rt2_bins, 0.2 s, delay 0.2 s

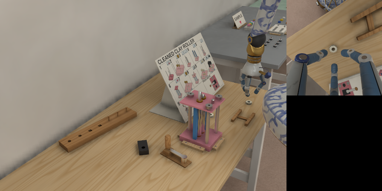R 449 -48 68, -1 1 -100, 48 88 1, 40, tips 0 -28 146, 24 14 146, -24 14 146. Base. Camera -532 914 785, 80 -35 -48, -42 -90 -5

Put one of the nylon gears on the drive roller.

0 128 128 127 129 128 128 184 128 128 128 128 128 128 128 128 128 128 128 128
